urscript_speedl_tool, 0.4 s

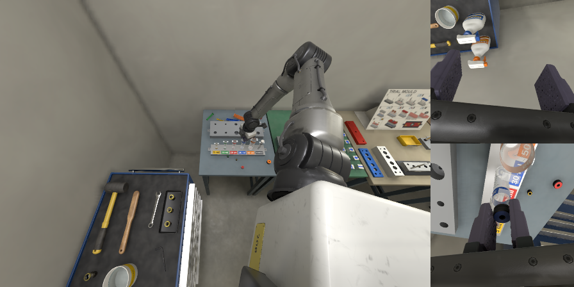R 188 757 486, 0 100 0, 41 0 -91, 20. L -326 246 -470, 0 100 0, -32 0 -95, 94. Base. Head -71 60. Camera 920, 0 86 51, 100 0 0

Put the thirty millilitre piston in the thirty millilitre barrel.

speedl(in_tool([0.002, -0.002, 0.002, 0.00, 0.00, 0.00]), a=5) # right
rq_move(214) # right
speedl(in_tool([0.000, 0.000, 0.000, 0.00, 0.00, 0.00]), a=5) # left
rq_move(0) # left
set_base([0.000, 0.000, 0.000])
set_head([0.00, 0.00])
